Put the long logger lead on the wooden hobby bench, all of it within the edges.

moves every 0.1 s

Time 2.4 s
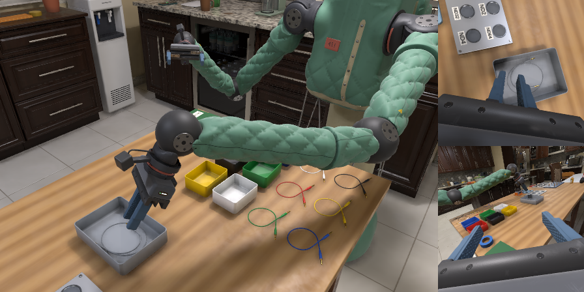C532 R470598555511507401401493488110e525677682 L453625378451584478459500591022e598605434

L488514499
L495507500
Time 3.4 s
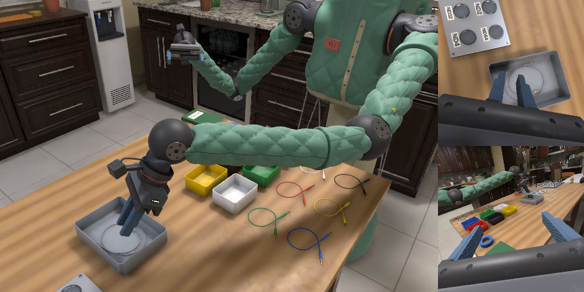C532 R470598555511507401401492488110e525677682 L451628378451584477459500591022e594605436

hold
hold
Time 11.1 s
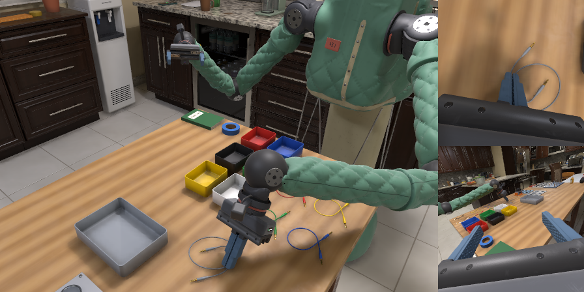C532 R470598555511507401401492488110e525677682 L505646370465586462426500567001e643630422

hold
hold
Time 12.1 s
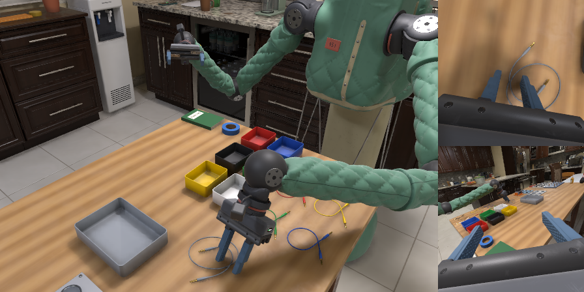C532 R470598555511507401401492488110e525677682 L505647370466586462426500567036e643629422

hold
hold
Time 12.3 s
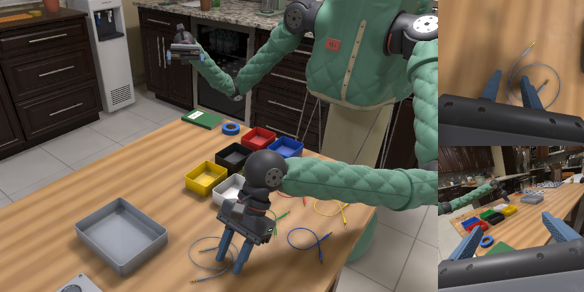C532 R470598555511507401401492488110e525677682 L505647370466586462426500568036e643629422

hold
L501498501
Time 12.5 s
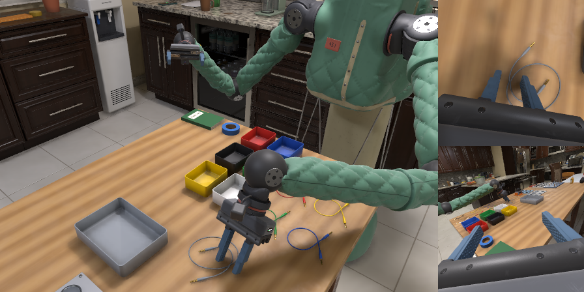C532 R470598555511507401401492488110e525677682 L505647370466586462426500567036e643629422

hold
hold
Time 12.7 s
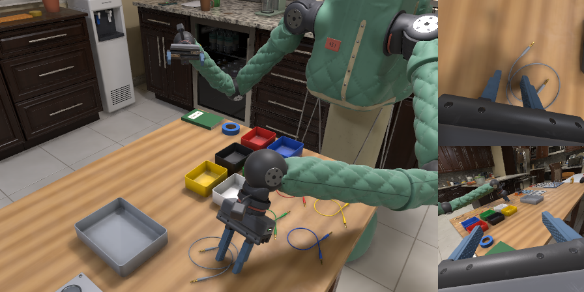C532 R470598555511507401401492488110e525677682 L505646370466586462426500567036e643629422

hold
hold
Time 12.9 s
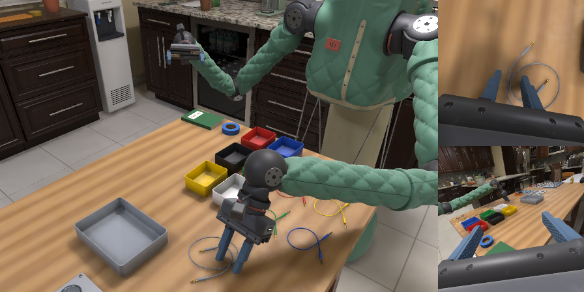C532 R470598555511507401401492488110e525677682 L505646370466586462426500567036e643629422

hold
L502492500
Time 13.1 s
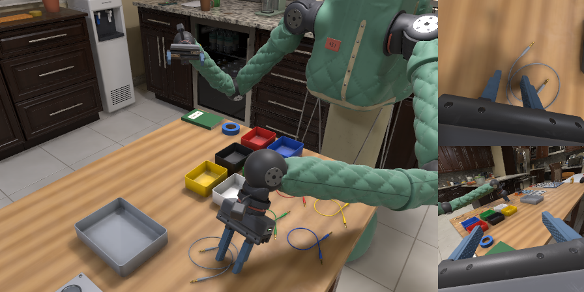C532 R470598555511507401401492488110e525677682 L505646370466586462426500567036e643629422

L502484501
L505470504
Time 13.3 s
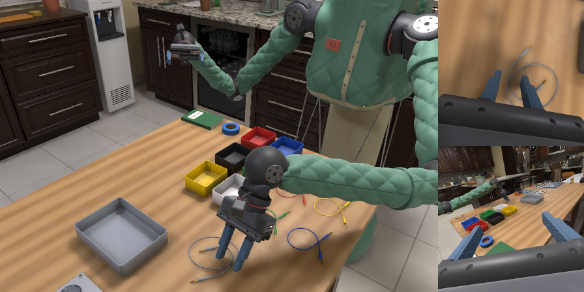C532 R470598555511507401401492488110e525677682 L505644370465586462426500568036e643628422

L508461507
R502498501 L512455511
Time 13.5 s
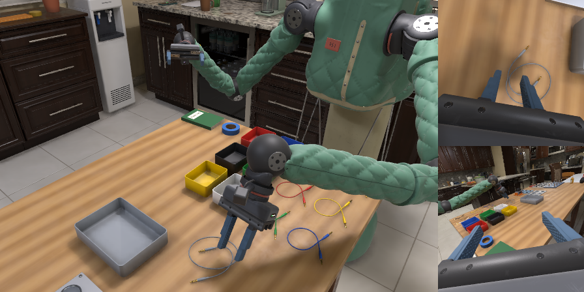C532 R470598555511507401401492488110e525677682 L507636372465586462426500567036e643626420

L515455515
L516461516
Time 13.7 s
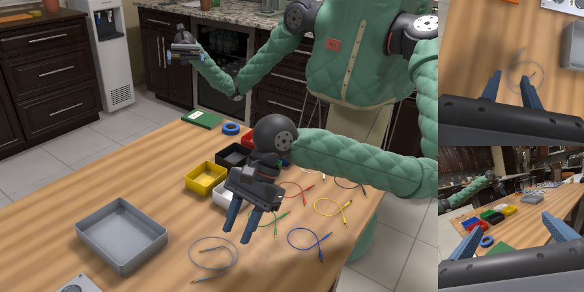C532 R470598555511507401401492488110e525677682 L510626375465586462426500567036e645623419

L513469513e501495498
L510479509
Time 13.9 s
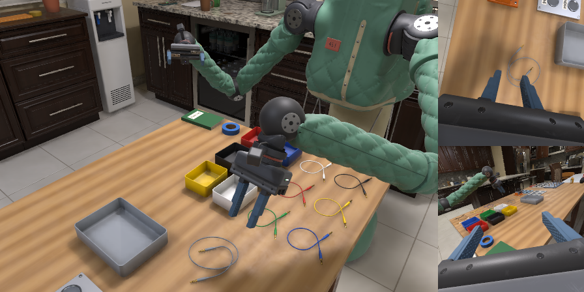C532 R470598555511507401401492488110e525677682 L512620378465586462426500568036e646621418

L506487506
L504493503
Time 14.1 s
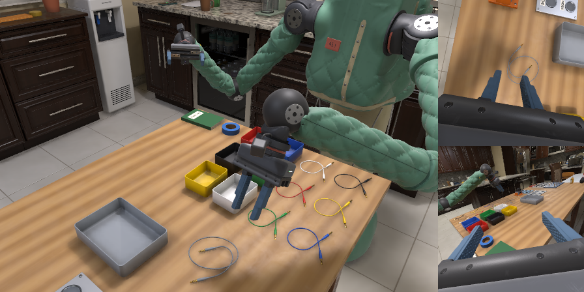C532 R470598555511507401401492488110e525677682 L513617379465586462426500567036e647621417

hold
hold
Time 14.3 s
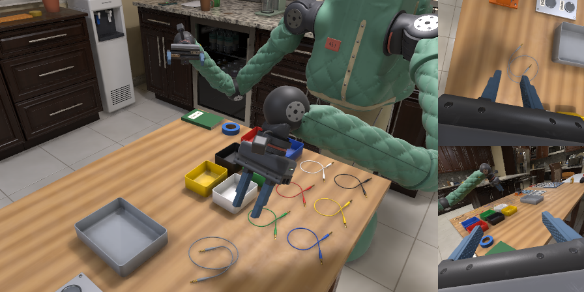C532 R470598555511507401401492488110e525677682 L514616379466586462426500567036e647620417

hold
hold
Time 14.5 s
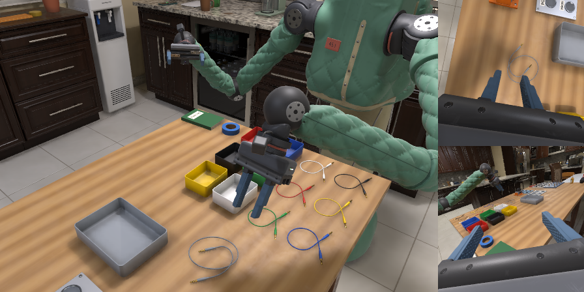C532 R470598555511507401401492488110e525677682 L514616379466586462426500567036e647620417

hold
hold
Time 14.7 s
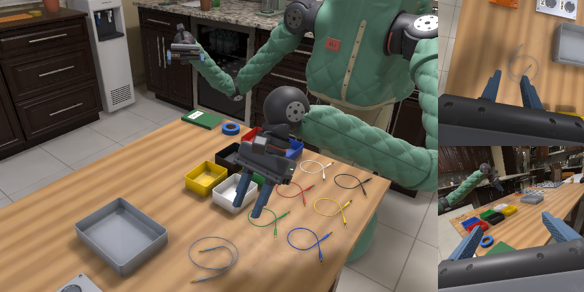C532 R470598555511507401401492488110e525677682 L514617379466586462426500567036e647620417

hold
hold
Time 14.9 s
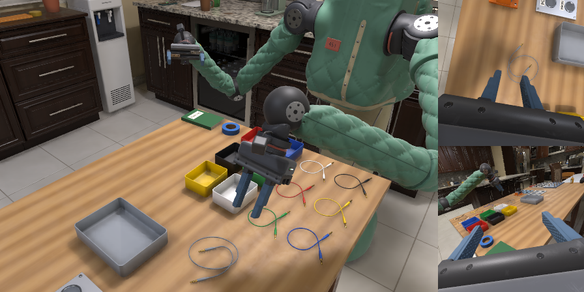C532 R470598555511507401401492488110e525677682 L514617379466586462426500567036e647620417

hold
hold
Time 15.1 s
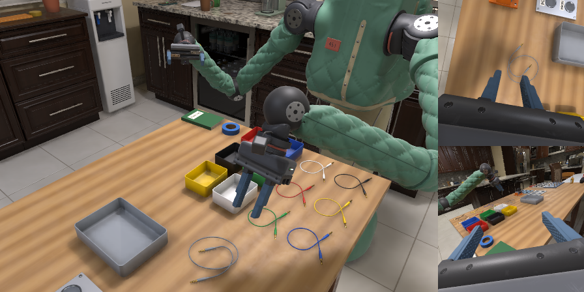C532 R470598555511507401401492488110e525677682 L514617379466586462426500567036e647620417

hold
hold
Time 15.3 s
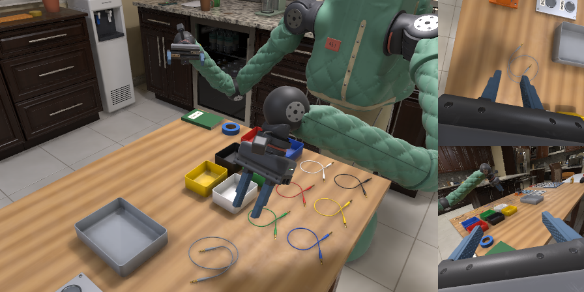C532 R470598555511507401401492488110e525677682 L514617379466586462426500567036e647620417

hold
hold
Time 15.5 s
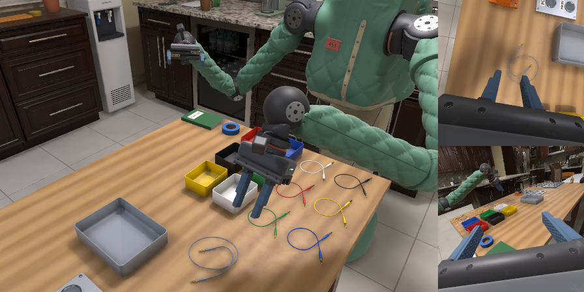C532 R470598555511507401401492488110e525677682 L514617379466586462426500567036e647620417

hold
hold
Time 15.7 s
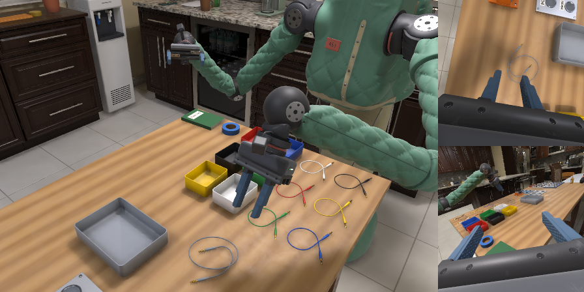C532 R470598555511507401401492488110e525677682 L514617379466586462426500567036e647620417

done
